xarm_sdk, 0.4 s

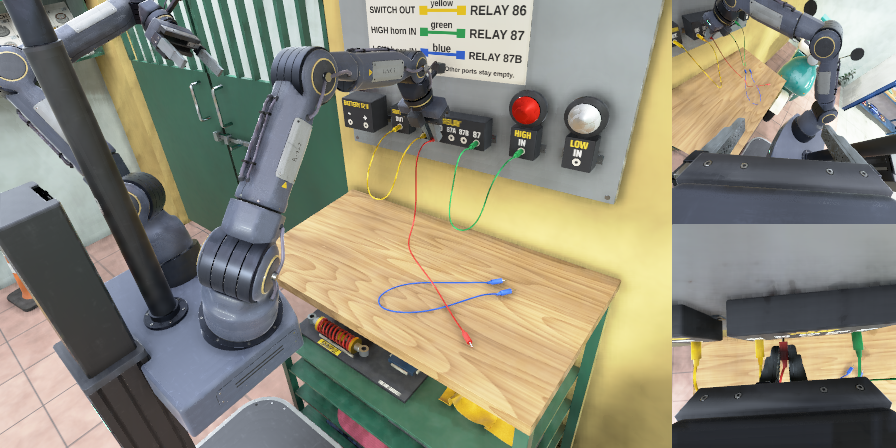R 698 -164 309, 45 0 -89, 0 -100 0, 11. L 296 175 566, 3 -82 -58, -85 -32 41, 110. Base. Camera -221 -779 783, 56 63 -54, 68 -72 -13
right.set_servo_cartesian([697.9, -163.9, 309.5, 179.9, -26.7, 0.2])
right.set_gripper_position(86)
left.set_servo_cartesian([295.7, 175.1, 566.0, 144.2, -44.8, -42.3])
left.set_gripper_position(850)
base.move(0.0, 0.0, 0.0)

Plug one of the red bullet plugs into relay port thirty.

right.set_servo_cartesian([711.9, -163.4, 310.1, 179.8, -27.1, 0.2])
right.set_gripper_position(1)
left.set_servo_cartesian([295.4, 175.0, 566.0, 144.3, -44.8, -42.4])
base.move(0.1, 0.0, 0.0)
